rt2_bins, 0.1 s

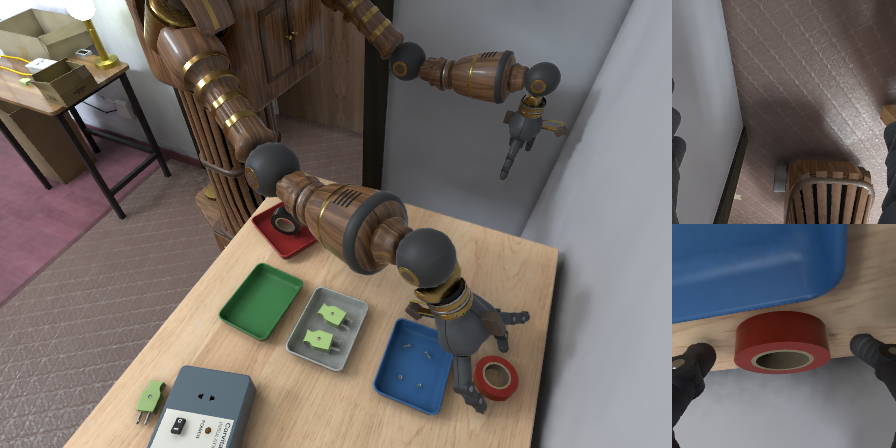R 836 -433 820, 57 0 -82, 0 100 0, 87, tips 0 -54 145, 23 103 129, 0 50 146, -23 103 129. L 699 238 698, 0 0 -100, 0 -100 0, 126, tips 0 76 145, 23 -74 147, 0 -74 147, -23 -74 147. Camera 787 -749 1433, -38 54 -75, 84 54 -3

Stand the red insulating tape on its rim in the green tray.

0 128 128 128 128 128 128 142 128 135 128 128 128 128 128 122 128 128 128 128 128 128 128 128 128 128 0 128 128 128 128 128 128 128 128 128 128 128 128
